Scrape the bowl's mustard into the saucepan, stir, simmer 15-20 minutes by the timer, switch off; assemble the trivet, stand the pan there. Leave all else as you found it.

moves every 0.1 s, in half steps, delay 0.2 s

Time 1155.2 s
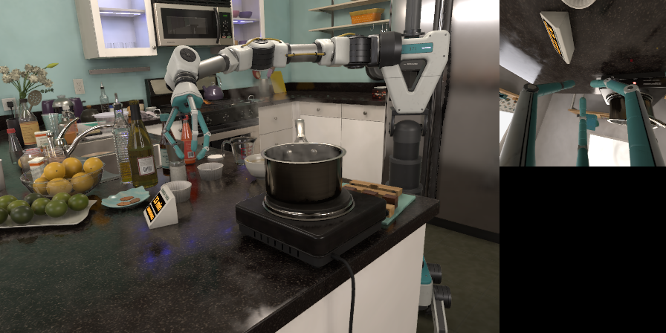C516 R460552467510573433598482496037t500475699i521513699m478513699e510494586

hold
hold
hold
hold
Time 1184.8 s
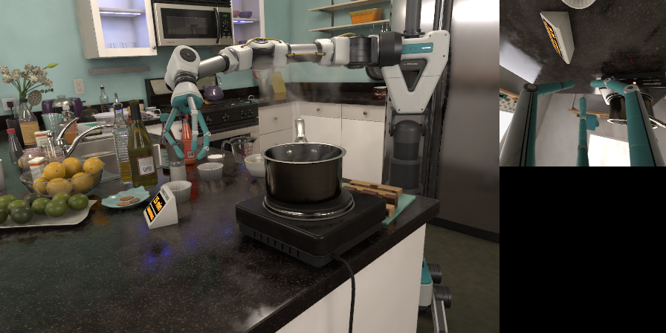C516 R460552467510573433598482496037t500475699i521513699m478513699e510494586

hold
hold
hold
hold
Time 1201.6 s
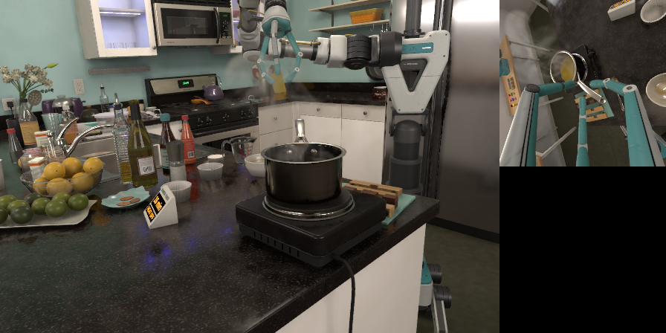C516 R517510488497582443521557580034t500476700i520512700m480512700e508485611

B502511482
B502517472
B503523463
B504529455
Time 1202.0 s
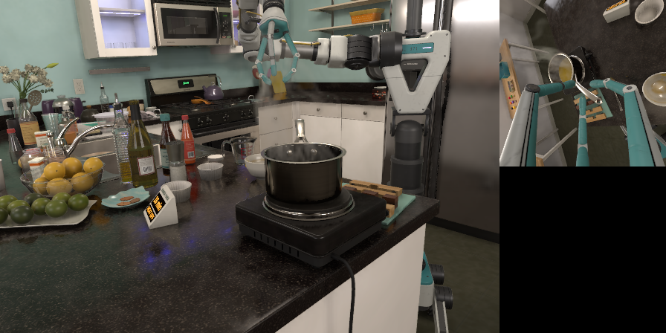C516 R515511493495582443525556579034t500476700i520512700m480512700e512485616

B506534446
B507537439
B507541433
B508544428
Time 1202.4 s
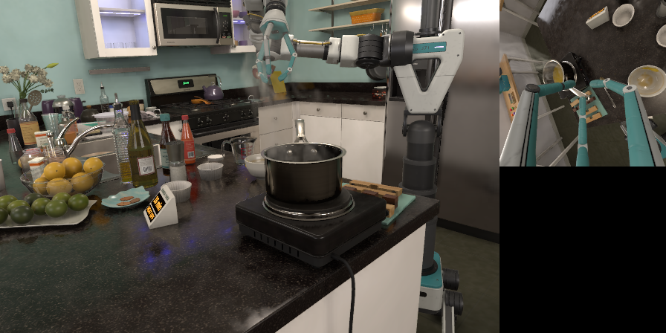C516 R513510509486582444537557574034t500476700i520512700m480512700e528485631

B509546423
B510548420
B510550418
B510551417
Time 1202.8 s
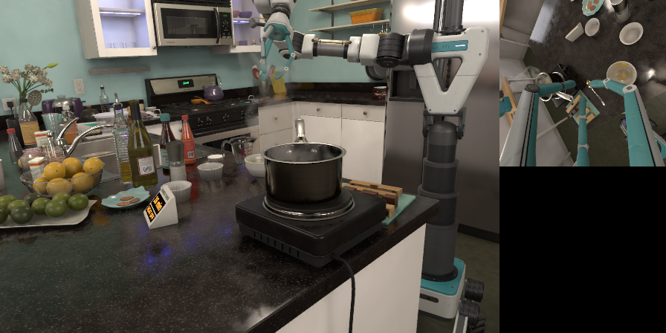C516 R513510534474582449552557564034t500476700i520512700m480512700e555485649

B510551417
B509550418
B509548421
B509545425
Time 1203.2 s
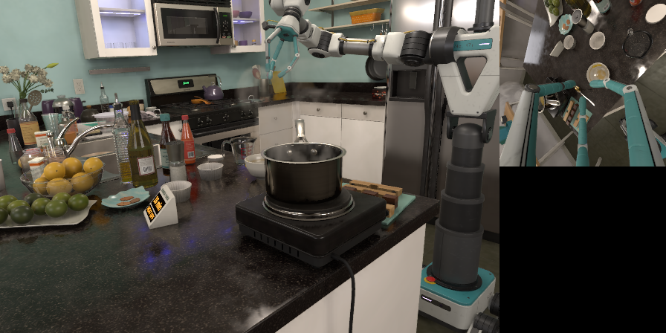C516 R520510559462582457566557549034t500476700i520512700m480512700e588485661

B508543430
B507540435
B506536442
B506531449
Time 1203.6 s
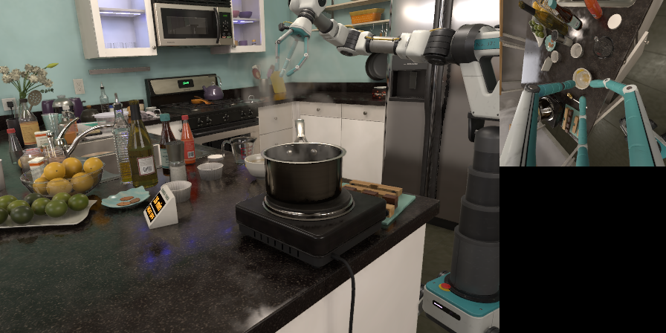C516 R530510579454582466575557534034t500476700i520512700m480512700e619485664

B504526457
B503521466
B502515476
B502509485
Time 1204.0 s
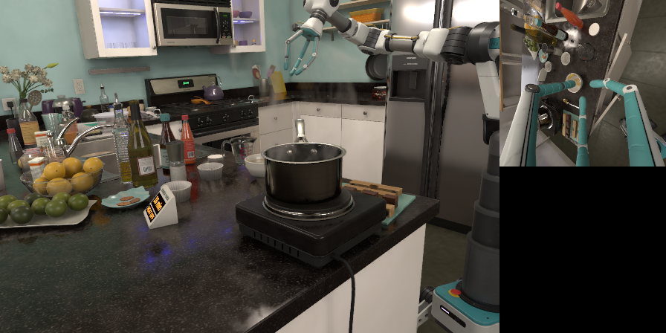C516 R539510590450582472579557524034t500476700i520512700m480512700e638486663

B500504493
B499505493
B496513486
B494523475
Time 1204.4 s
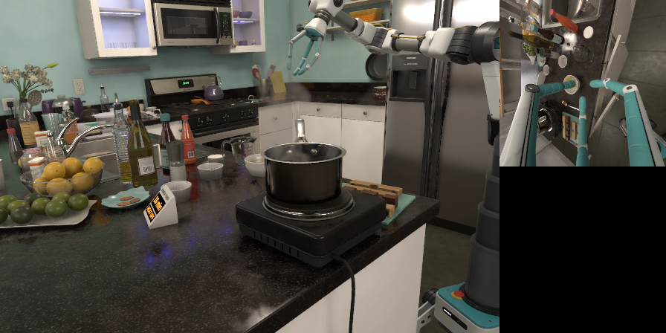C516 R541511594449582474580556521034t500476700i520512700m480512700e643486663

B492533465
B491542456
B489549448
B487555440
